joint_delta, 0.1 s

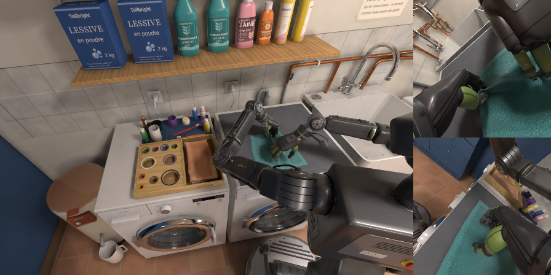R joints 82 -2 -90 80 105 -58 -39, 365 189 39, 0 1 -100, -40 92 0, 54, tips 15 12 124, 21 81 125, 4 81 125, -13 82 122, -28 83 109. L joints 45 47 -31 90 84 -83 -42, 506 256 35, 0 0 -100, -39 92 0, 0, tips 18 -46 121, 23 -60 125, 4 -58 124, -12 -56 122, -28 -59 110. Torso joints 381. Base. Camera -276 375 788, 67 20 -72, 24 -97 -5

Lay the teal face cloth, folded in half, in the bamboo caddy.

R495498498496497503498501t500500500i500500500m500499500r500500500l500500501 L509500501502502491506500t501476487i497519493m501506498r500501500l500501500 B500500500
